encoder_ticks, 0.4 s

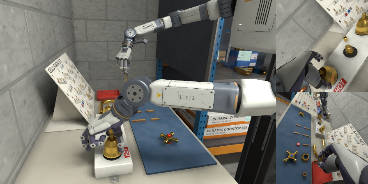R joints 65 70 -84 78 121 -53 -70, 535 -416 166, 0 0 -100, 49 87 0, 2, tips 15 39 124, 24 60 125, 5 51 124, -10 43 56, -22 42 51. L joints 44 20 -49 65 36 -51 12, 680 130 70, 0 0 -100, -94 34 0, 83, tips 15 3 124, 24 -94 125, 6 -95 126, -10 -40 66, -22 -40 59. Torso joints 899. Base. Camera 680 586 416, -20 -92 -35, -98 21 2
2790,2841,1094,2933,3430,1448,1255,2,15,39,124,24,60,125,5,51,124,-10,43,56,-22,42,51,2545,2272,1496,2783,2453,1465,2188,83,15,3,124,24,-94,125,6,-95,126,-10,-40,66,-22,-40,59,899,0,0,2048

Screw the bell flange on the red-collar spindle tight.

2883,2756,1064,2995,3329,1463,1457,0,17,56,117,21,46,120,5,48,122,-10,43,56,-21,41,51,2610,2199,1494,2627,2479,1507,2128,78,15,-2,124,24,-95,126,6,-95,126,-10,-40,66,-21,-39,60,899,0,0,2048
